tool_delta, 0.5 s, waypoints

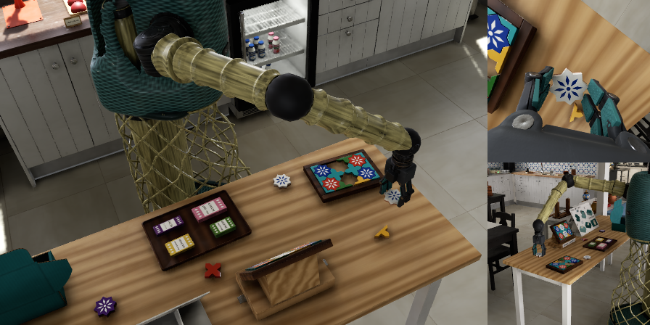R 426 1274 1121, 1 100 0, 61 -1 -79, 63. Base. Camera 2134, -4 70 71, 100 6 0

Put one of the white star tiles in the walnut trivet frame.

R485368501501499496489 B500500500
